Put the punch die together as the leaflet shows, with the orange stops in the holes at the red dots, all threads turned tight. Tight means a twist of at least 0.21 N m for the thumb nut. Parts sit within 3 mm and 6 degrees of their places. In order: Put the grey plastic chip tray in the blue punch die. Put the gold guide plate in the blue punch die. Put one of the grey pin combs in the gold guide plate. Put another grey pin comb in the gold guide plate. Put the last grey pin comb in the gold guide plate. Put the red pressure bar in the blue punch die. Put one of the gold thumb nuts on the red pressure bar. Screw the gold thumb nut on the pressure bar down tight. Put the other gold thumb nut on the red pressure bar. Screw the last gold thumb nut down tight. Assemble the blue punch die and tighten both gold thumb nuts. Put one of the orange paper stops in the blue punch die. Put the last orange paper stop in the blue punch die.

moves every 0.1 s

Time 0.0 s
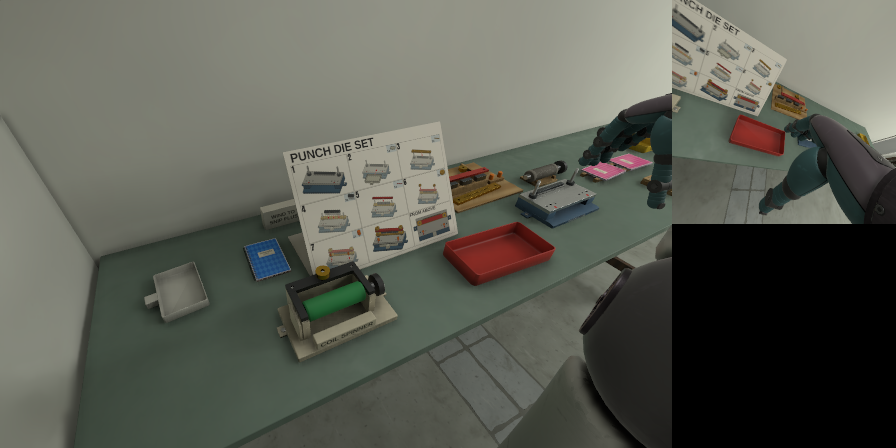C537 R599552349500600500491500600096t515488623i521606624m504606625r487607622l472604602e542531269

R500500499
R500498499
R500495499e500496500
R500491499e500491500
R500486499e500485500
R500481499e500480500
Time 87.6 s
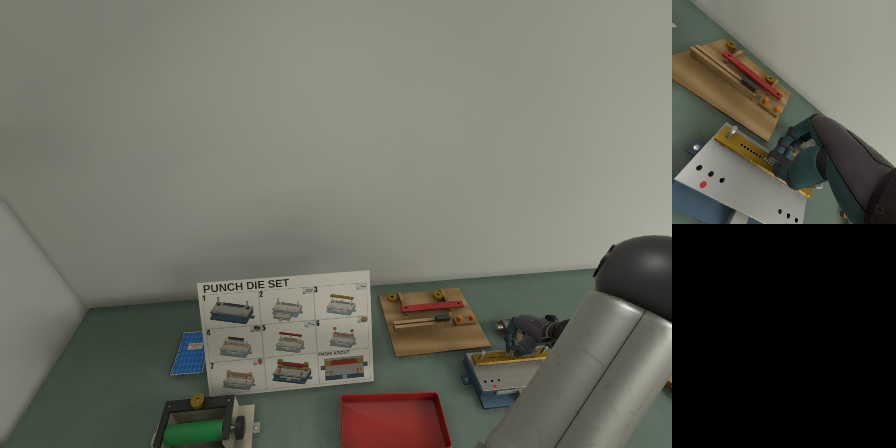C537 R614684363500600500489500599009t515534624i524558625m506558626r490543556l478542551e582559305

R498501499
R499501498
R499502498
R499503498
R499504499
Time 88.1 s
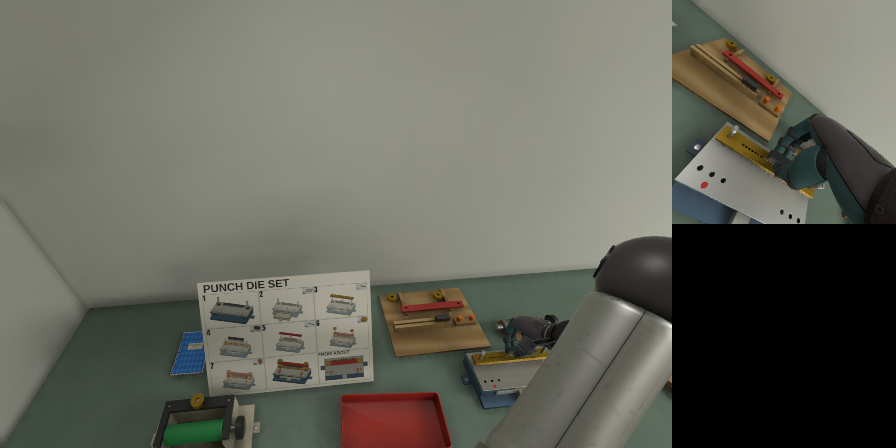C537 R613685363500600500489500599009t515534624i524558625m506558626r490543556l478542551e582560306

R500505499
R500505499
R500505499
R499505499
R499504499
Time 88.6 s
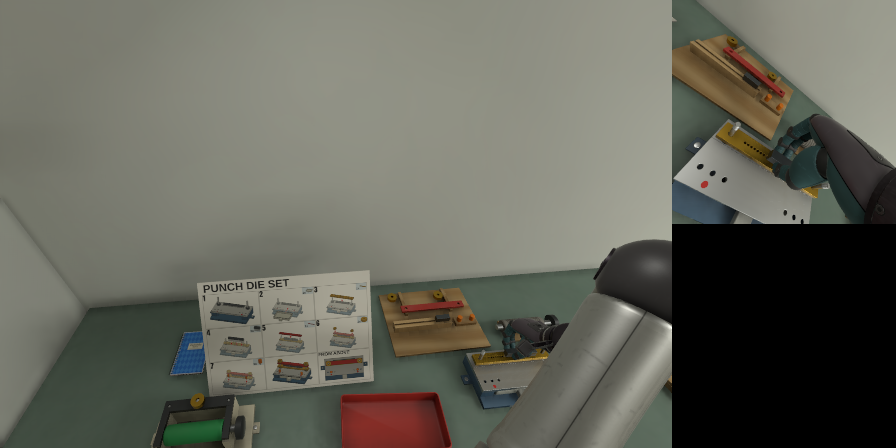C537 R613687363500600500489500599009t515534624i524558625m506558626r490543556l478542551e583561306

R499503499
R499502499
hold
R499501498
hold
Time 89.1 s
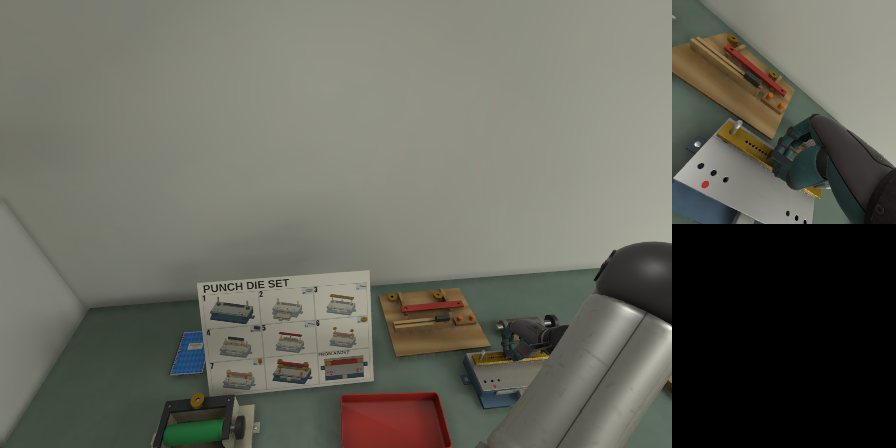C537 R613689363500600500489500599008t515534624i524558625m506558626r490543556l478542551e584562307

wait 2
R499499499t501509497i499496498m500495498
Rt500499500i500501500m500501500
Rt500498500i500502500m500502500
Rt500496500i500504500m500504500
Rt500492500i500508500m500510500r500498502l500499502
R500497499m500509499r500499504l501497503
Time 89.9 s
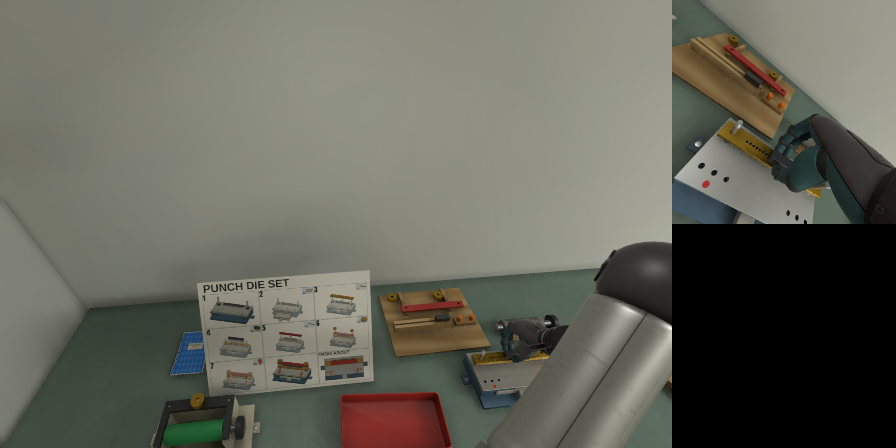C537 R613689363500600500489500599018t515530624i524563625m506563626r490543556l478541551e584562307

R500491499t500496500m500505499r501497505l501498505
R500482499m500501500r500499506l501499503
R499472499t500501500r500500504l500500502e487483492
R497465501r500500504l500500502
R485463512r500500502
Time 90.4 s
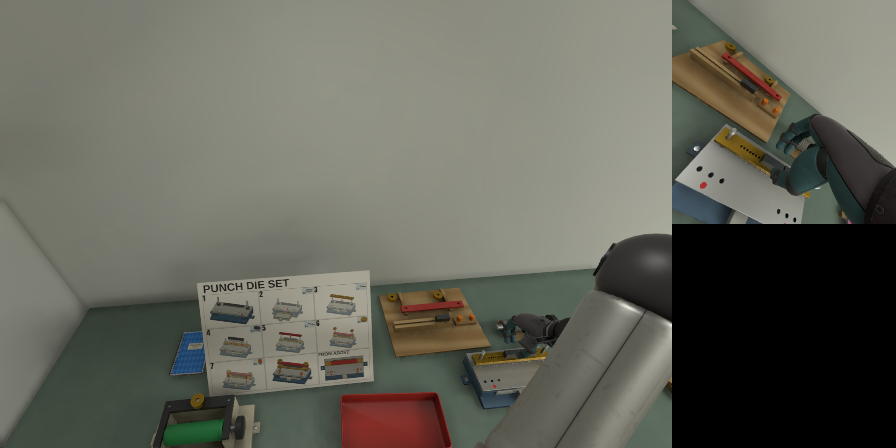C537 R613680363500600500489500599027t515526624i524568625m506568626r490541563l478539556e580557304

R471466526r500500502l501500502
R457476539r500500502l501500502
R450486547
R446496550e475500520
R445502551e478505522
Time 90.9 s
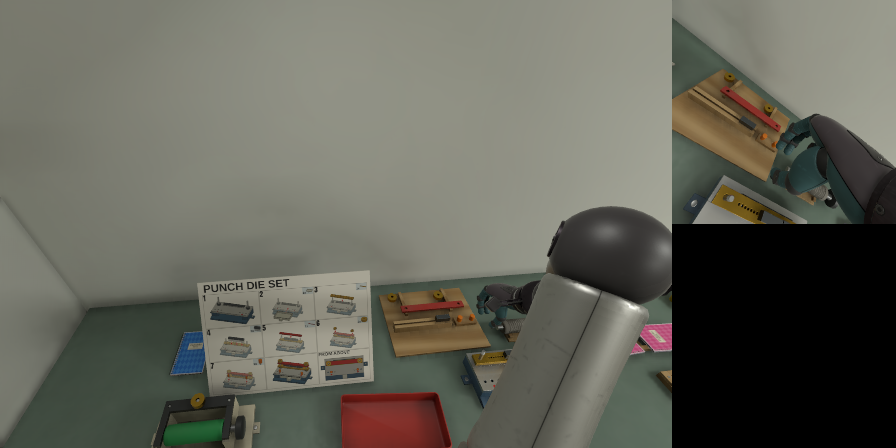C537 R596671380500600500489500599026t515526624i524568625m506568626r490540566l479539559e567552309

R449512547
R455522541
R470533527
R484538513
R496532503
